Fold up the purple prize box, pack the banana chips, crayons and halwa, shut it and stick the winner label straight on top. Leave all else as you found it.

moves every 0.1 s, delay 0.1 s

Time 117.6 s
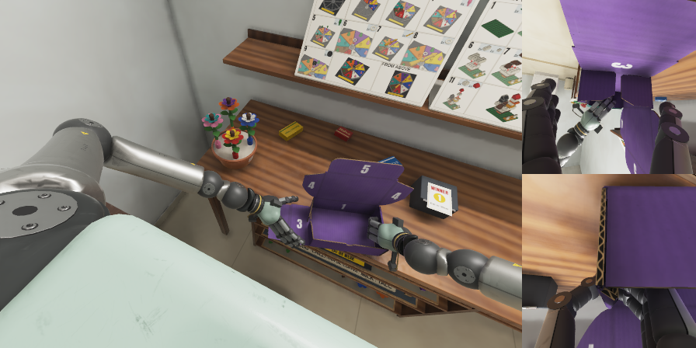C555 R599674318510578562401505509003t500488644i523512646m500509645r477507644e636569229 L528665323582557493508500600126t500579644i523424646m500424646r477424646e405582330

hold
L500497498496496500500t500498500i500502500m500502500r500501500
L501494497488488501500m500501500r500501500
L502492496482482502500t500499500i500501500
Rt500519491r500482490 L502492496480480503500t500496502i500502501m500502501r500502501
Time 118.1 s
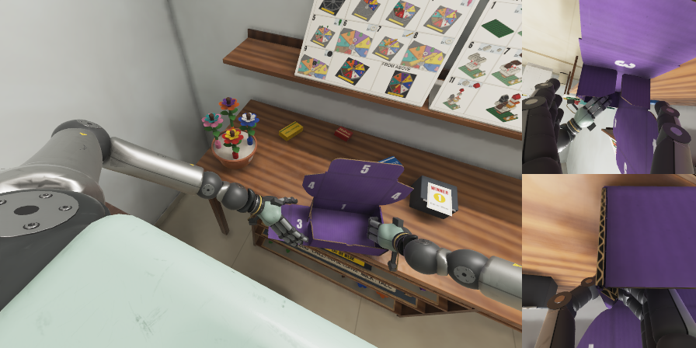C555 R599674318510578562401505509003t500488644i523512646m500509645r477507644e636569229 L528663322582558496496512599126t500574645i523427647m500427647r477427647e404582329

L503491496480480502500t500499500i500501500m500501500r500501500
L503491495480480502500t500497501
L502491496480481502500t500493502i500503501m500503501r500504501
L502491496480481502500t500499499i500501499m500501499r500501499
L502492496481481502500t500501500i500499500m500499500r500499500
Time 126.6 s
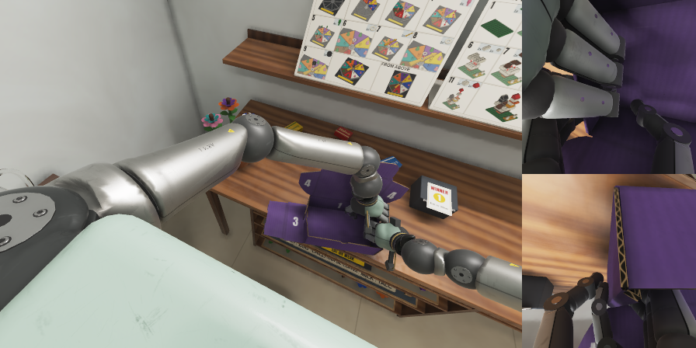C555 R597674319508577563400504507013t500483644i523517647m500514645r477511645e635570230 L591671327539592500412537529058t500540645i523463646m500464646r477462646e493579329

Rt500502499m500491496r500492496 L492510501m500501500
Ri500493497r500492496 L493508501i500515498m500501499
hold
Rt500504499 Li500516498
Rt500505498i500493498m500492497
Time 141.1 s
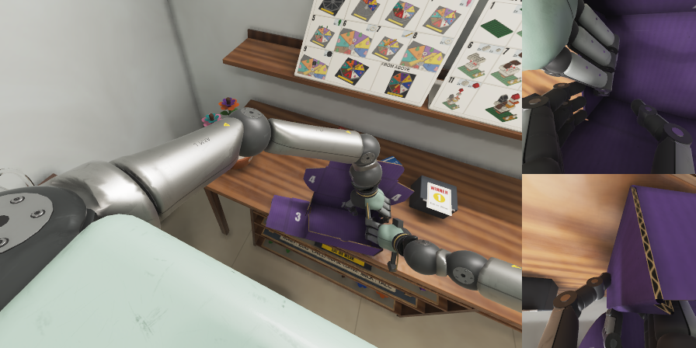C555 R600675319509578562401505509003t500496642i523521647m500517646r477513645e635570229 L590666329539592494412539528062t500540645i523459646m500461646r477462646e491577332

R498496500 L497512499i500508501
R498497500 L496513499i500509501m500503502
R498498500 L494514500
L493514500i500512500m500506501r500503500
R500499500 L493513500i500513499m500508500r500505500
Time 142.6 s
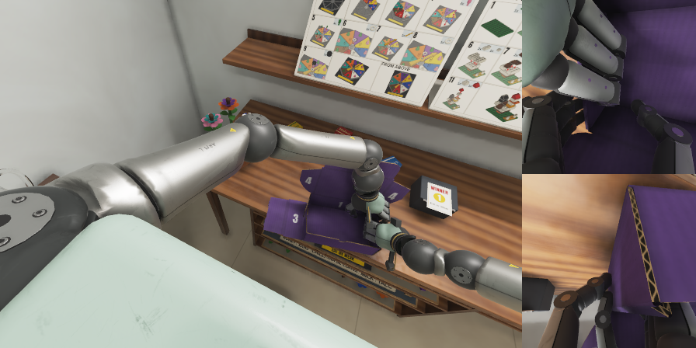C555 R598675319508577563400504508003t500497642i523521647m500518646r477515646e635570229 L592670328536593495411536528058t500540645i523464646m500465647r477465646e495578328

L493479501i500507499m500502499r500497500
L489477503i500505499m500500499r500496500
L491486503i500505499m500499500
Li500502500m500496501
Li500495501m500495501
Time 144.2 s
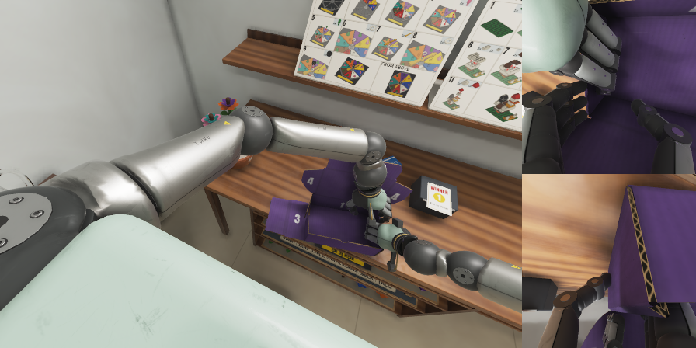C555 R599675318509578562400504509003t500496642i523521646m500517646r477514645e635570229 L589664328536593496410535525060t500540645i523462647m500462646r477462646e492576331

L498504499
L497505500
L496505500
L495506500i500501500
L494508500i500502500
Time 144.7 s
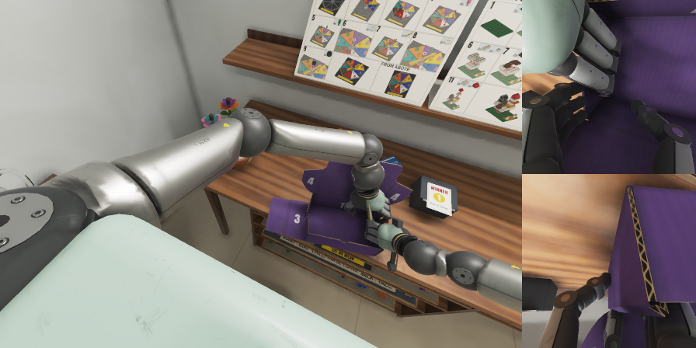C555 R599675319509578562400504509003t500496642i523521646m500517646r477514645e635570229 L589665328537593496410536524062t500540645i523460646m500461646r477462646e491577331

L494510500i500504500
L494511500m500503501r500502501
Li500506501m500504501
Li500508501m500505501r500503501
Lm500506501r500504501
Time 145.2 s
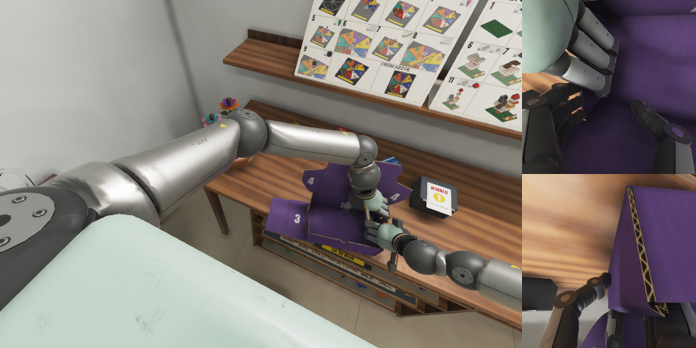C555 R599675319509578562400504509003t500496642i523521646m500517646r477514645e635570229 L589666328539592496411538524064t500540645i523457646m500458647r477459647e490578332

Li500510500m500507500
Lm500507500r500505500
L494512500i500511500m500508500
L493513500r500505500
L491515501i500511501m500508500
L491516501i500512501m500509500r500505500e506502495
L490517501i500513501r500506500e507501495
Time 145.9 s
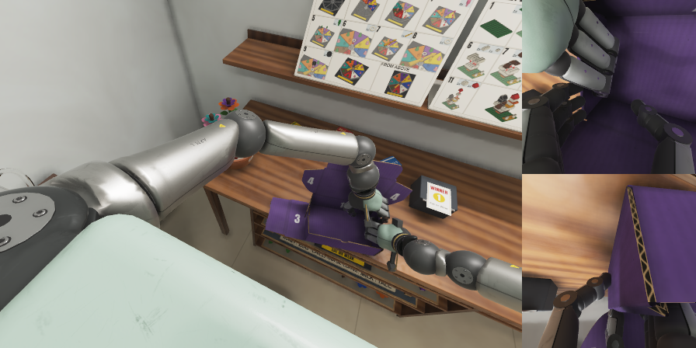C555 R599675319509578563400504509003t500496642i523521647m500517646r477514645e635570230 L589666329540592496411540524064t500540645i523458646m500459647r477460647e489579333

L490518501i500515500m500511500
L490518501r500507500
Li500517500m500513500r500508500
Lm500513499r500509500
Li500519499m500514499
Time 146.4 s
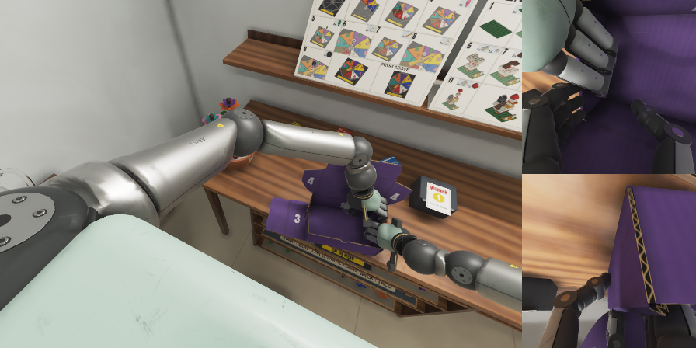C555 R599675319509578563400505509003t500496642i523521647m500517646r477514645e635570230 L589666329541591495412541524065t500540645i523457647m500458647r477459647e488579334

Lm500515499r500510500
L490519501i500520499m500515499
Li500521499m500516499r500510499
L489521501i500521498r500510499
L489522501m500517498r500511499
Li500522498
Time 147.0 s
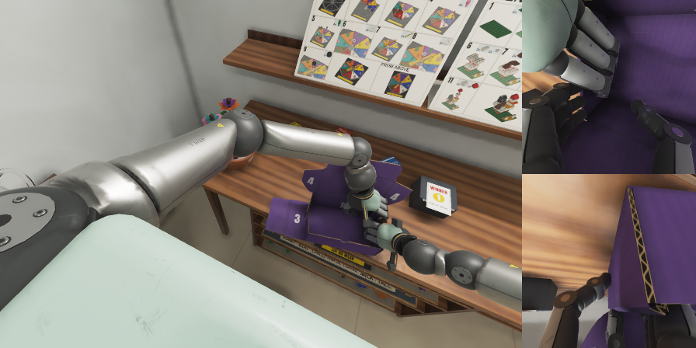C555 R599675319509578563401505509003t500496642i523521647m500518646r477514645e635571230 L589666329542591495412542524063t500540645i523459646m500460646r477461646e488579334

L488523501m500517499
Li500522498
L487523502502500508500i500522498m500517499r500510500
Rt500521486i500485495 Lm500518499
Li500523498
Rt500519488i500486496m500488496r500491497 Lr500511500
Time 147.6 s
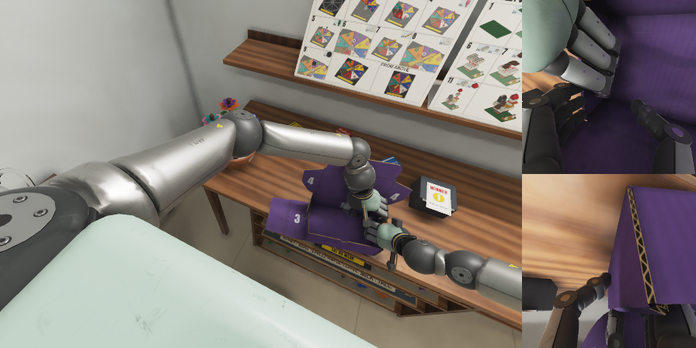C555 R599675319509578563401505509003t500496642i523521647m500518646r477515646e635571230 L589667329543590495413543523062t500540645i523460646m500460646r477461646e487579334

Rt500513492i500490497m500491497r500494498 Li500524498m500519499
Rt500509495i500492498m500494498r500496499
Rt500507496i500493498m500495498r500497499 Li500524497m500519498
Rt500502499i500496499m500498500r500501500 Li500524497
Rt500501499i500497499 Lm500519498
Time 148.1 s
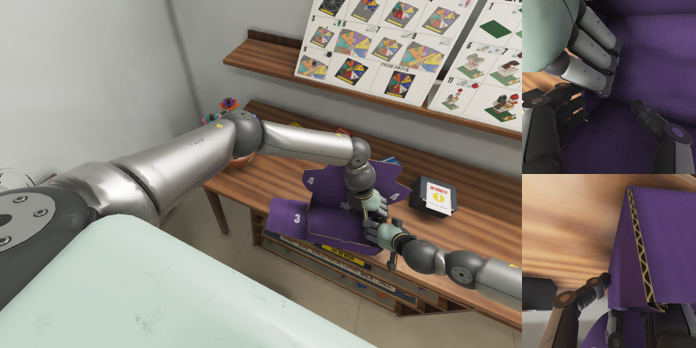C555 R599675319509578562401505509005t500495642i523521647m500518647r477515646e635570230 L589666329543590495413543523062t500540645i523460647m500461647r477462646e487579334

Rt500501500m500499500 Li500525497
Ri500498499 Lm500520498
Rt500501500 Li500525496r500510500
Rr500499500
Li500526496
hold
Ri500498500 Lm500521498
R500500501
R500500502t500501500 Li500526495
Lm500521497
Li500526495r500509500
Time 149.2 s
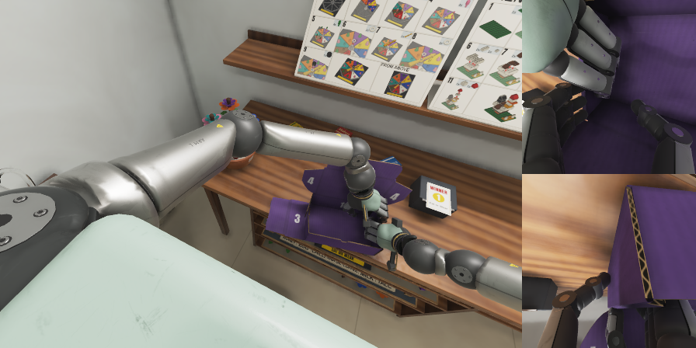C555 R599675320509578562400505509007t500494644i523522647m500519647r477516646e635570231 L590666329543590495413543523061t500540645i523461647m500461647r477463647e487579334

hold
Li500526495
R499500501500501499500t500506497i500495499m500496499r500498500
R498500500500504499500t500512494i500492498m500493498r500494499 Lr500508500
R497500500500506500500t500517490i500489497m500490497r500491497 Li500527494m500521497
R495499500500507500500e498501507 L486524502
R494499500500506500500t500519489i500490497m500489496r500490496
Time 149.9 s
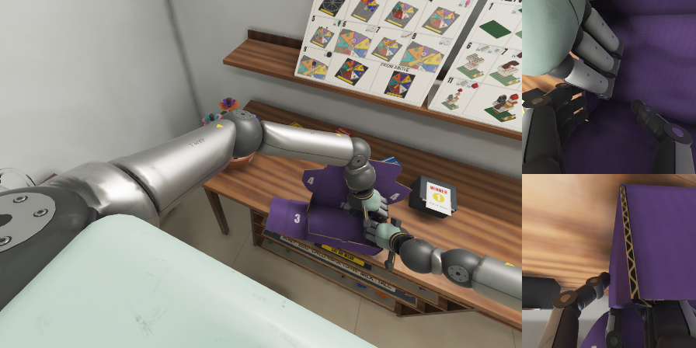C555 R599675320514577562401505515005t500495643i523519647m500517647r477515646e634571232 L590666329543590495413543523061t500540645i523461647m500462646r477463646e487579334

R494499500500506500500t500521487i500490497m500488496r500489496 Lr500507500
R494499499500505500500t500523485i500489496m500487495r500488495 L487518502t500503500i500522496m500517499r500503501
Rt500525484i500489496r500487495 L490508501t500505500i500520497m500514499r500500501
Rt500524484r500486495 L492497500t500503500i500519497m500513498r500500501
Rm500486495 L493486498503499507500t500503500i500516498m500510499r500497500
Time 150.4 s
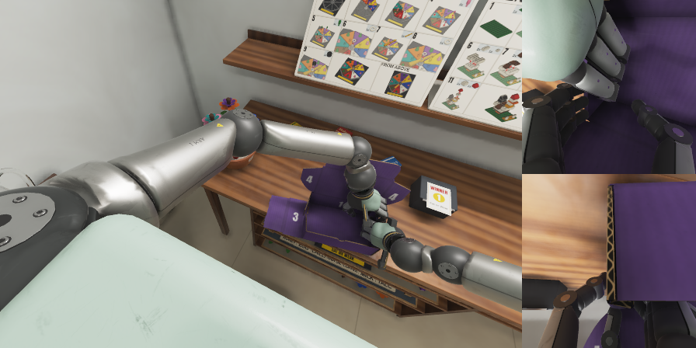C555 R597675319518577561403505523004t500495643i523518647m500517647r477516646e634572234 L589666328541591495412541523059t500542645i523465646m500465647r477464647e488579333

L488474494504499506500t500499500r500497500
R501499498500501500500 L480465488504498505500t500499500i500502500m500495500r500496499
R499499498t500518489i500490497m500488496r500488496 L469467488503498502500t500498500i500487502m500488501e481483515
L459476491502500498500i500486502m500487501
Rt500520486i500488496m500486495r500487495 L451483495501501494500t500498500i500489501m500492501r500501500
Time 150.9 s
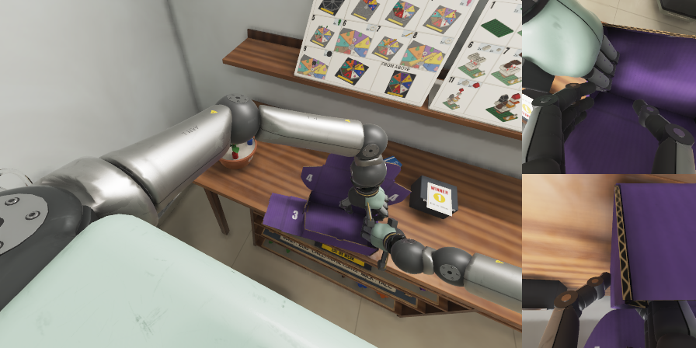C555 R596674318518577561403505523004t500496643i523519647m500518647r477516646e633572232 L580653325534594501408533522056t500543645i523472646m500469646r477461647e484571337

Rt500516490i500491497m500489496r500490496 L448488499500500492500r500501500
L447490499500501492500t500498500i500498500r500502500
Rm500490497r500490497 L449490498500501492500
L461493498500501494500e448499502
L481497499
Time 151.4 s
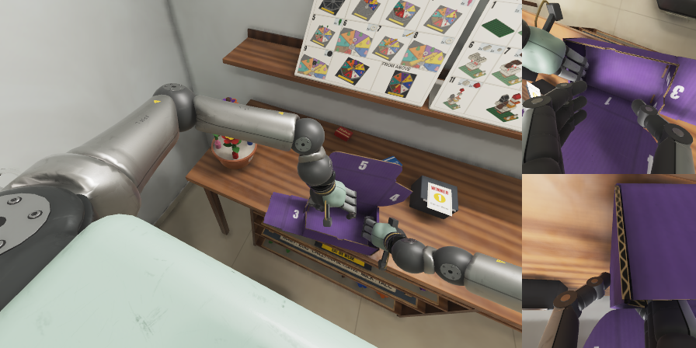C555 R597674318518577561403505523004t500496643i523519647m500517647r477515646e634572232 L553645323547588502414545524062t500541645i523462647m500462647r477461647e450572345

L497499500500500500500
L501500500
hold
hold
hold
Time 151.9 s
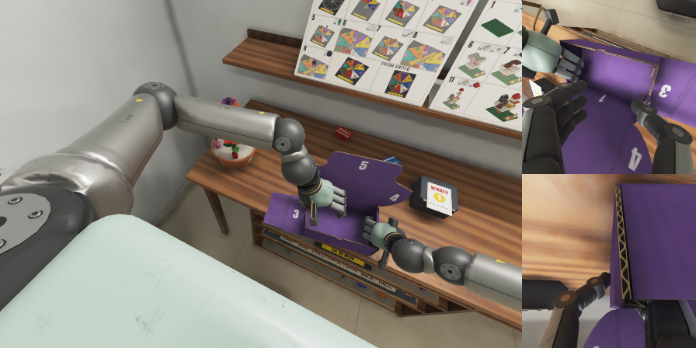C555 R597675318518577561403505523004t500496643i523519647m500517647r477515646e633572232 L548645324548588502415546524061t500540645i523462647m500462647r477462647e443571345

R498499498
hold
hold
hold
R496499498500502500500 L480505506498502497500t500499500i500501500m500501500
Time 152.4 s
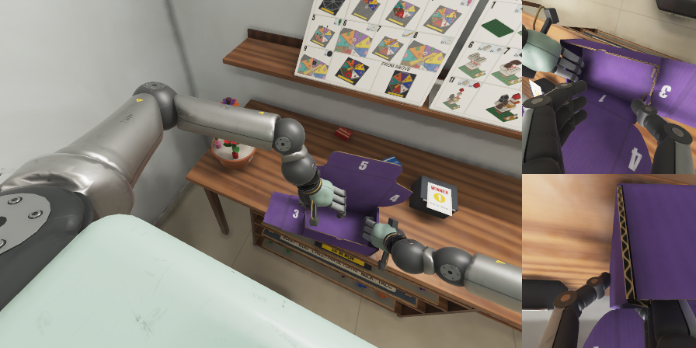C555 R597675318518577561403505523004t500496643i523519647m500517647r477515646e634572232 L549645324548588502415546524061t500540645i523462647m500462647r477462647e444571345

R493499496500503500500 L461510512497505494500t500495500i500503500m500503500r500503500
R490499495500504499500 L451512515496506492500t500497500i500502500
R490498496500504499500 L452512515496506492500t500495500i500503500r500503500
R492499495500504500500 L453513515496506492500t500499500i500501500r500501500
R493500495500504500500 L455512514496506493500t500497500i500502500m500502500r500502500e453492479
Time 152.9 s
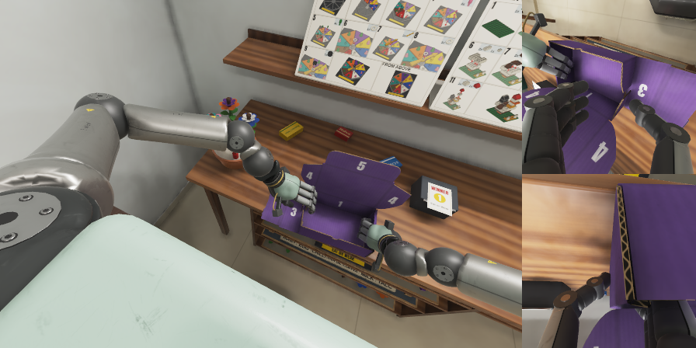C555 R594674316522577559404505529004t500496643i523519647m500517647r477515646e634574233 L529650330558581492423557528055t500537645i523464647m500464647r477464647e417573339

R493501495500505500500 L455512515496506493500t500493499i500504500m500504500r500504500
R493500496500504500500 L456512514496505493500t500498500i500502500m500503500r500503500
R493500495500504500500 L455515510496504493500t500497500i500502500
R493499495500504500500t500518489i500492498r500491497e496505506 L457516507497503492500t500502500
R493499495500504499500 L458519502497501490500
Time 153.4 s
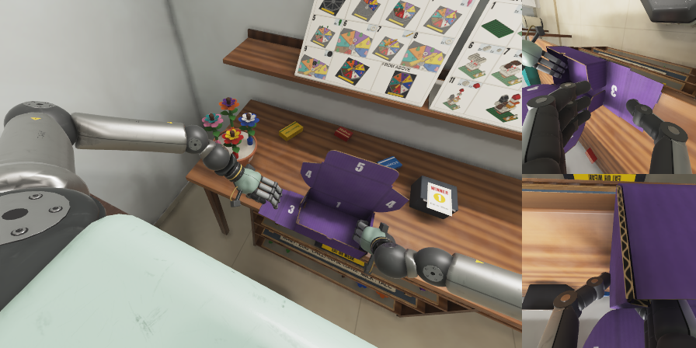C555 R590675314527578557407505537004t500496643i523519647m500517647r477515646e632577234 L504658338567572481435569531049t500533645i523467647m500467647r477467647e395570327

R493499496500504499500 L461521497498498489500
R493500495499504500500 L461522494498497489500t500501500
R494500495499504500500 L465520494498497490500
R497500496500503500500 L479512496499498494500
L492505498
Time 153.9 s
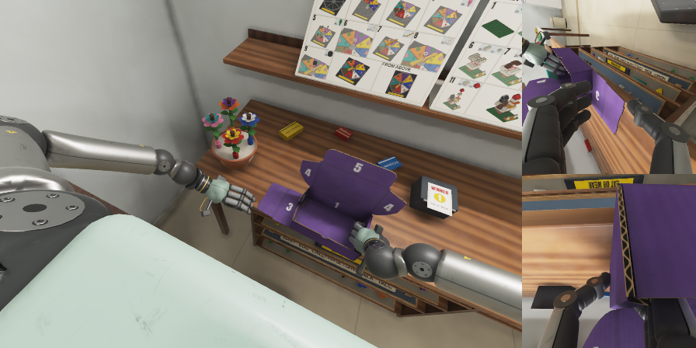C555 R587674312531578555410505543004t500496643i523520647m500517647r477515646e630581236 L484668337580557480448581526050t500535645i523467647m500467647r477467647e385570317

L501500499
hold
R500500499
hold
L501499499
R501500499 L502499499
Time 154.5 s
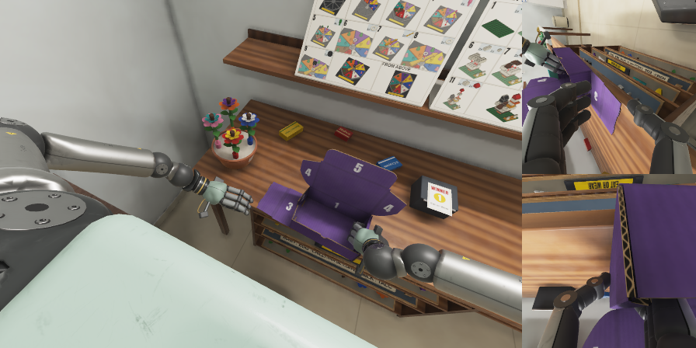C555 R587674312531578555410505544004t500496643i523520647m500517647r477515646e630582236 L483669337580557480449582526050t500535645i523467647m500467647r477467647e384570316

hold
hold
hold
R503499499500498500500
R504499499500495500500
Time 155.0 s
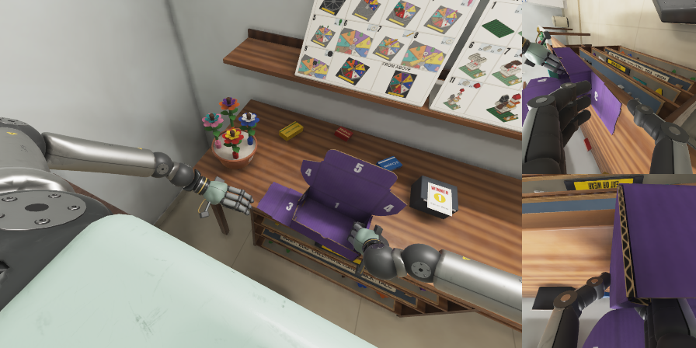C555 R587674312530578555410505543004t500496643i523520647m500518647r477515646e630581236 L484669337580557480449582526050t500535645i523467647m500467647r477467647e384570317

R505500499500494500500
R505500499500494500500t500520487i500489497m500488496r500490497
Rt500522485i500487496m500486495r500489496e502492502
Rt500524483i500485495m500485494r500488495
hold
